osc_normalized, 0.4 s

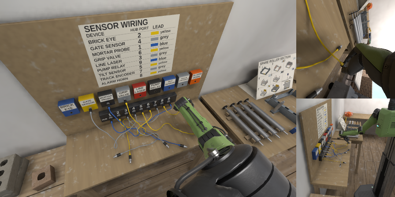R 293 -533 896, -58 25 -78, -24 -96 -12, 3, tips 14 34 124, 17 59 126, 7 45 63, -10 43 55. Base. Head -34 46. Camera 117 -46 1625, 58 -39 -72, -56 -83 0

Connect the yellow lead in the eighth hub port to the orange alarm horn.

[0.062, -0.106, 0.137, 0.161, 0.064, 0.414, 1.00, 0.000, 0.000, 0.000, 0.000, 0.000, 0.000, 0.000, 0.000, 0.000, 0.000, 0.000, 0.000, 0.000, 0.000, 0.000, 0.000, 0.000]
